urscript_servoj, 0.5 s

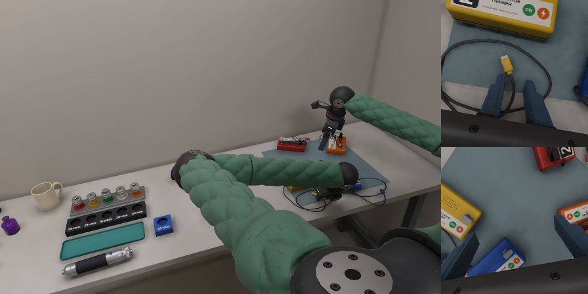R joints 53 38 -48 95 56 -92 170, 883 -243 152, 25 10 -96, 75 -65 13, 103. L joints 77 14 -107 103 42 -77 -80, 706 -145 15, 50 -2 -87, -4 -100 0, 26. Torso joints 732. Camera -66 406 845, 82 -18 -54, -26 -96 -8
servoj([0.9196, 0.6686, -0.8383, 1.6579, 0.9749, -1.6046, 2.9720]) # right
rq_move(17) # right
servoj([1.3526, 0.2431, -1.8714, 1.8053, 0.7255, -1.3413, -1.4032]) # left
rq_move(195) # left
set_torso([0.732])

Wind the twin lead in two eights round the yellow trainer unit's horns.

servoj([1.3525, 0.2428, -1.8720, 1.8043, 0.7260, -1.3419, -1.4038]) # left
rq_move(255) # left
